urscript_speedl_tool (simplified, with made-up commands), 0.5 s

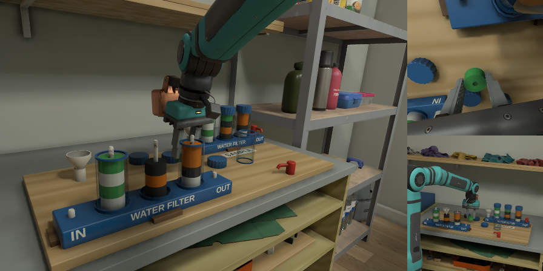R -38 196 607, -14 98 14, -71 0 -71, 36. Camera 267, 1 25 97, 100 -5 0

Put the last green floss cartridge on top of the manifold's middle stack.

speedl(in_tool([0.074, 0.151, -0.172, 0.03, 0.00, 0.10]), a=5)
rq_move(191)
